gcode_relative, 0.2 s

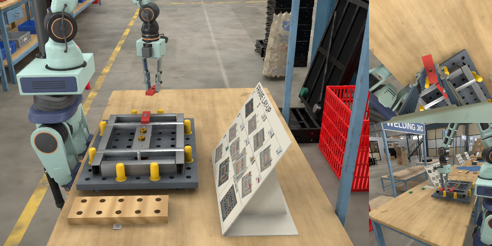R 347 30 980, 0 1 -100, 94 -34 0, 28. Base. Camera 465 -1492 1523, 0 91 -42, 100 -1 -2

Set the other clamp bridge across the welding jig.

G91 G1 X7.4 Y-53.0 Z0.0 A0.1 B-0.1 C2.6 S15.8
